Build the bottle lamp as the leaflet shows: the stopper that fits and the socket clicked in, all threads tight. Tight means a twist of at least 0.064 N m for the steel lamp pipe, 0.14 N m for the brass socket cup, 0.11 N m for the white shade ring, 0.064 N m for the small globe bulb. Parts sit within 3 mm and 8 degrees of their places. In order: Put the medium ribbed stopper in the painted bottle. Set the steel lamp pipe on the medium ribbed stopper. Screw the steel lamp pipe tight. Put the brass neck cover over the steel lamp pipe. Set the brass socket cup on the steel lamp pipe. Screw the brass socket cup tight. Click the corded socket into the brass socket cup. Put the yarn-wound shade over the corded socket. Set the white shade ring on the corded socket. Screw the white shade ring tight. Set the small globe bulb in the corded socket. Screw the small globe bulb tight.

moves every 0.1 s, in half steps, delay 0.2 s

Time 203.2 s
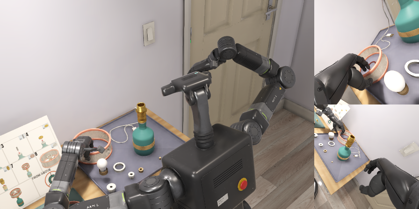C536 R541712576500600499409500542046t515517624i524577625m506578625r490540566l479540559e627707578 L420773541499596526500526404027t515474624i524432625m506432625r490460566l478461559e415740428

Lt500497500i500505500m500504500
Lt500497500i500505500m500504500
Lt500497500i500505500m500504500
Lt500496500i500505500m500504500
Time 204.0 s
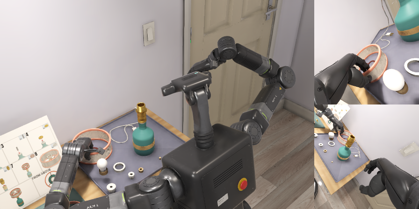C536 R541712576500600500409500542046t515517624i524577625m506578625r490540566l479540559e627707578 L419775541499596526500526404008t515466624i524444626m506443625r490460566l478461559e415741427

Lt500498499i499502499m500501499
Lt501490497i498505498m500503498r500500499l501500499
Lt502482493i498508496m499506496r500500497l501500497
Lt502478491i498511495m499509495
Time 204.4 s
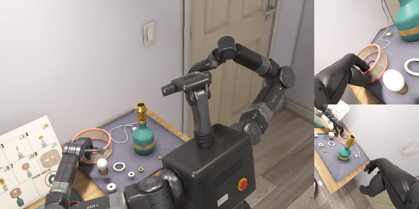C536 R541712576500600500409500542046t515517624i524577625m506578625r490540566l479540559e628707578 L420775541499596526500526404004t515465625i524447626m506446625r490460566l478461559e415741428

Lt502480492r500500497l501500497
Lm500510495r500500497l501500498
Lr500500497l500500498
Lr500500497l500500498
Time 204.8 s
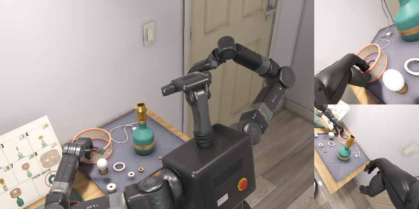C536 R541712576500600499409500543046t515517624i524577625m506578625r490540566l479540559e627707578 L420775541499596526500526404002t515463624i525447625m506446625r490460562l479461556e415741428

hold
L500482498r500499497l500499498
L502464498
L510440498
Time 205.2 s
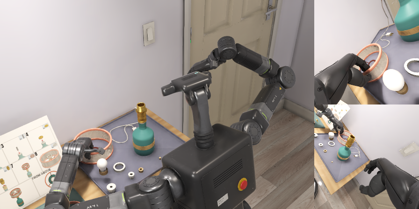C536 R541712576500600500409500542046t515517624i524577625m506578625r490540566l479540559e628707578 L420775541499597526500526403001t515463624i525447625m508446625r491460559l479461554e415741428

L521424495r499499499l500499499e495472505
L536410494e494466508
L543402492e494464512
L548396493t503481493r500499499l500499499e494464520
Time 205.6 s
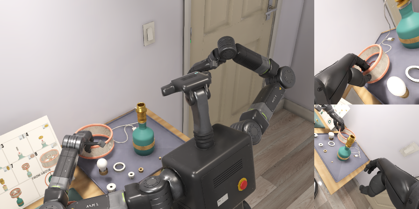C536 R541712576500600499409500543046t515517624i524577625m506578625r490540566l479540559e627707578 L422763541499596526500526404002t515463624i525447625m508446625r490459557l478459552e414738428

L550392493
R502500500 L552394493
L550396493
L549396491502500500500
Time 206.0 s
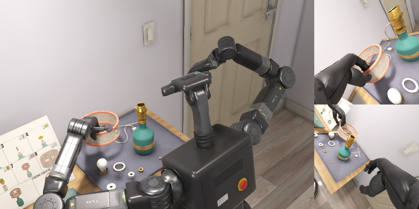C536 R541712576500600500409500542046t515517624i524577625m506578625r490540566l479540559e627707578 L431743540499596526500526404002t516463624i525447625m508446625r490458556l478458551e413731431

R502498498 L549394491
L550394493e503444540
L552396495e506438544
L563406498e509440549
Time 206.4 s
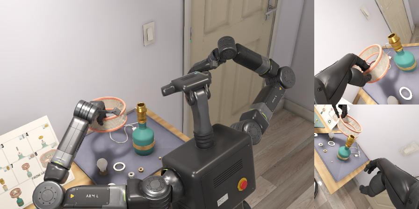C536 R541712576500600499409500542046t515517624i524577625m506578625r490540566l479540559e628707578 L441723538499596527500527404002t516463624i525447625m508446625r490458556l478458551e413722438

L577420503e515438556
L590444509
L599468511
L597488511
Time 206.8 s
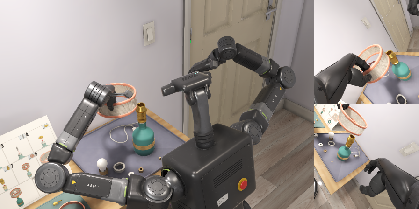C536 R541712576500600500409500543046t515517624i524577625m506578625r490540566l479540559e628707578 L454706539499596527500527404002t516463624i525447625m508446625r490458556l478458551e414710448

L586494509t504480492m497511494r500499500
L571498507
L558504503
L537512500
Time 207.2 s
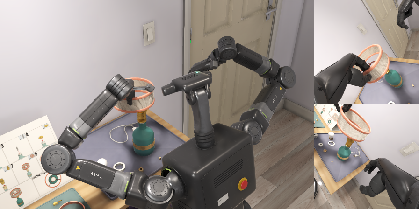C536 R541712576500600499409500543046t515517624i524577625m506578625r490540566l479540559e628707577 L472703541499596527500527404002t516463624i525447625m506446625r490457556l478458551e418702459

L520518498
L505514497
L500506498
hold
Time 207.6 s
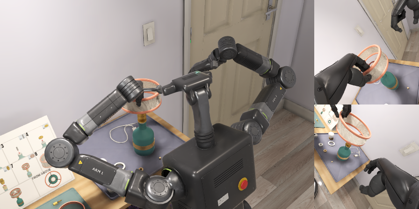C536 R541712576500600499409500543046t515517624i524577625m506578625r490540566l479540559e628707577 L479706542499596527500527404002t516463624i525447625m505446625r490457556l478458551e420700464

hold
hold
hold
hold
L499498494
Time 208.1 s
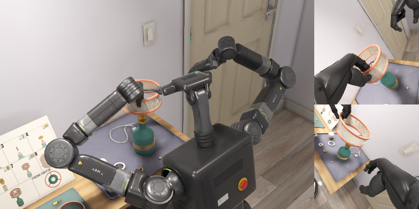C536 R541712576500600499409500542046t515517624i524577625m506578625r490540566l479540559e628707577 L479707542499596527500527404002t516463624i525447625m505446625r490457556l478458551e420700464

hold
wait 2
L500498498504500501500
L502502498509500502500t503481492i496512495
L503504495513500503500
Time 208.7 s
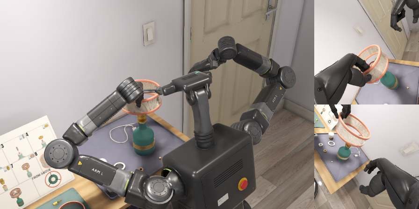C536 R541712576500600499409500542046t515517624i524577625m506578625r490540566l479540559e628707577 L478707542499596527500527404002t516463624i525447625m505446625r490457556l478458551e420701464

L501506496
L501506496
L499510496
L499510496
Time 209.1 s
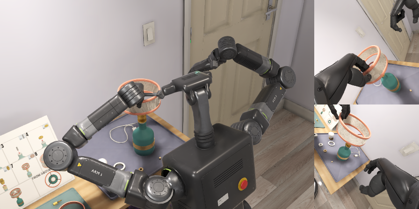C536 R541712576500600499409500543046t515517624i524577625m506578625r490540566l479540559e628707577 L479708542498595533499533405002t516463623i523446625m505446625r490457556l478458551e419702462

L500510498
L502510498
L502510498
L499510496e498500492
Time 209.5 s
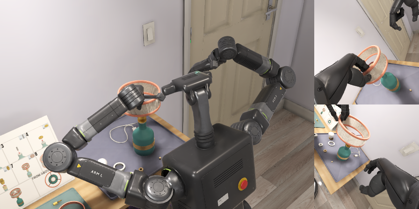C536 R541712576500600499409500542046t515517624i524577625m506578625r490540566l479540559e628707577 L479710542498595533499533405002t516463623i523446625m505446625r490457556l478458551e419703462

L499510496t502481493m500509495
L499510496
L500512498
L500512498
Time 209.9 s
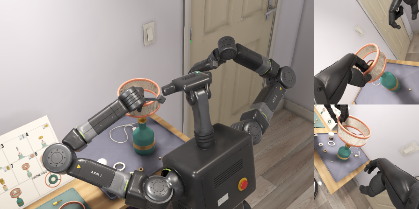C536 R541712576500600499409500542046t515517624i524577625m506578625r490540566l479540559e628707577 L479712542498594533499533405001t516463624i523447625m505447624r490457556l478458551e418704461

L500512498t502479492i498510496m500507497
L500510498
L500498498
hold
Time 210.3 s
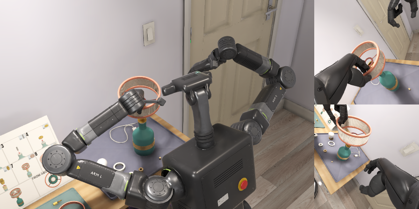C536 R541712576500600499409500542046t515517624i524577625m506578625r490540566l479540559e628707577 L479715542498594533499533406001t515465624i523448625m505448624r490457556l478458551e418705461

hold
hold
hold
hold
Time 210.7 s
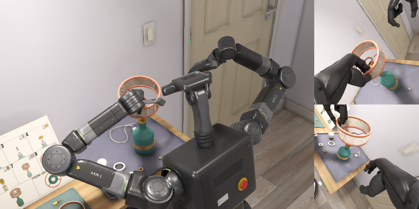C536 R541712576500600499409500542046t515517624i524577625m506578625r490540566l479540559e628707577 L479715542498594533499533405001t515464624i523448625m505448624r490457556l478458551e418705461

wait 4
L500504498
L500508498
L500510498
L500508498
L500506498
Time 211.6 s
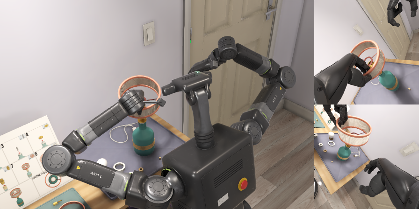C536 R541712576500600499409500542046t515517624i524577625m506578625r490540566l479540559e628707577 L479716542498594533499533406001t515464624i523448625m505448624r490457556l478458551e418706461

hold
hold
hold
L502494498
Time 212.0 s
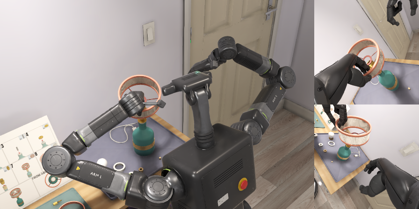C536 R541712576500600499409500543046t515517624i524577625m506578625r490540566l479540559e628707577 L479717542498594533499533406001t515465624i523449625m505448624r490457556l478458551e417706461

L502486498t502477491m500505497
L502476498
L499470496
L499464496
L499462496
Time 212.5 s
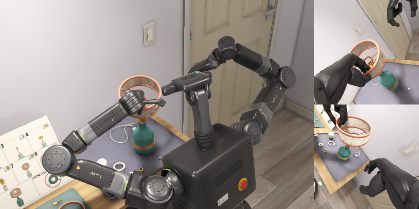C536 R541712576500600499409500543046t515517624i524577625m506578625r490540566l479540559e628707577 L479715542498594533499533406001t515464624i523448625m505447624r490457556l478458551e418705461

L499466496t503480492m500509496
L501472496
hold
L502492498
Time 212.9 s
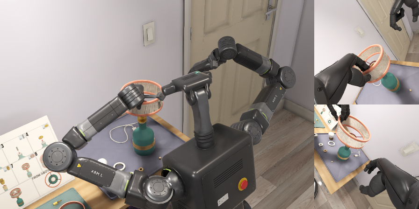C536 R541712576500600499409500542046t515517624i524577625m506578625r490540566l479540559e628707577 L479709542498595532499532405002t514463624i524447625m506445625r490457556l478458551e419702462

hold
hold
hold
L493498497
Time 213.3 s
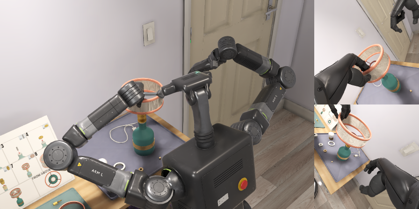C536 R541712576500600499409500542046t515517624i524577625m506578625r490540566l479540559e628707577 L479707542498595532499532405001t514463624i524447625m507445625r490457556l478458551e419701462

L489502498
L487506499i497511495m499511494
L492508500
L496504499
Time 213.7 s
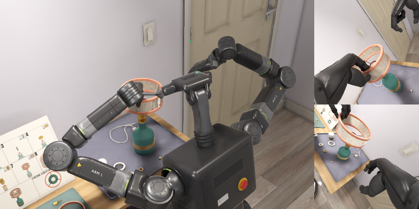C536 R541712576500600499409500542046t515517624i524577625m506578625r490540566l479540559e628707577 L478707542498595532499532405002t514463624i524447625m507445625r490457556l478458551e419702462

hold
L499498496
hold
Lt504481493
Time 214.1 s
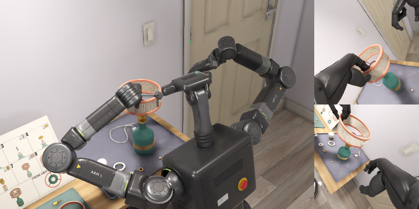C536 R541712576500600499409500542046t515517624i524577625m506578625r490540566l479540559e628707577 L477708543498595532499532405001t514463624i523447625m507445625r490457556l478458551e419703461

L501498496
L503500495
L505502495
L503504495
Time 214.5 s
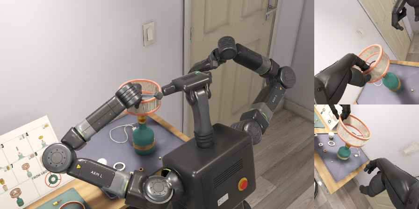C536 R541712576500600499409500542046t515517624i524577625m506578625r490540566l479540559e628707577 L477709542498595532499532405002t515463624i523447625m507445625r490457556l478458551e418703461

L502508498
L500510498
L500508498
hold
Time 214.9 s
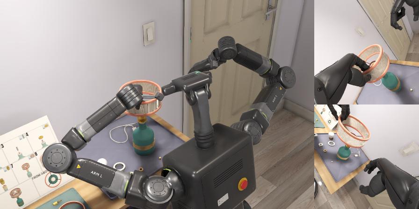C536 R541712576500600499409500542046t515517624i524577625m506578625r490540566l479540559e628707577 L477710542498595532499532405002t515463624i523447625m507445625r490457556l478458551e418704461

hold
L499498496
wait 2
L501502496
L501506496
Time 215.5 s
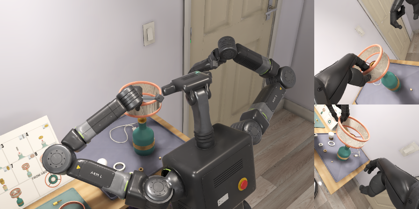C536 R541712576500600499409500542046t515517624i524577625m506578625r490540566l479540559e628707577 L477711542498595532499532405002t515463624i523447625m507445625r490457556l478458551e418704461

L502510498
L500510498t504481493m498512494
L500510498
L499510496
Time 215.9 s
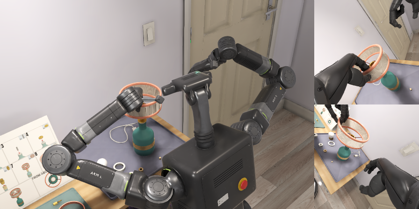C536 R541712576500600499409500542046t515517624i524577625m506578625r490540566l479540559e628707577 L478713542498595532499532405002t515463624i523447625m507445625r490457556l478458551e418705461

L499510496
L499510496
L500508498
L502506498
